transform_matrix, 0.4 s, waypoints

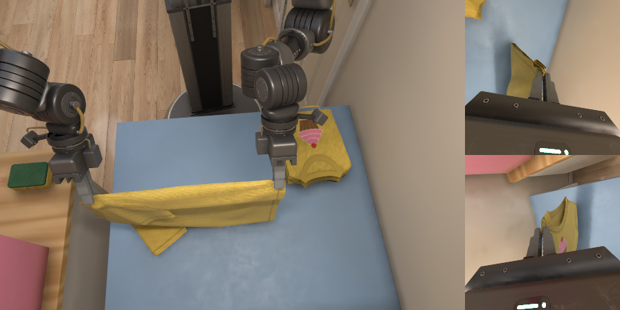R 553 -332 1023, 58 -8 -81, -80 11 -59, 5. L 608 61 1024, 58 -8 -81, 80 -11 59, 4. Camera 808 -74 1687, -39 7 -92, 22 98 -1
right matrix: -0.139 -0.802 0.581 0.553 -0.990 0.113 -0.081 -0.332 -0.001 -0.586 -0.810 1.023; gripper: 0.005
left matrix: 0.139 0.803 0.580 0.608 0.990 -0.113 -0.081 0.061 0.001 0.586 -0.810 1.024; gripper: 0.004

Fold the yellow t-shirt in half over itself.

right matrix: -0.139 -0.787 0.602 0.513 -0.990 0.109 -0.086 -0.327 0.002 -0.608 -0.794 0.984; gripper: 0.007
left matrix: 0.139 0.788 0.599 0.568 0.990 -0.107 -0.089 0.066 -0.006 0.606 -0.796 0.985; gripper: 0.006
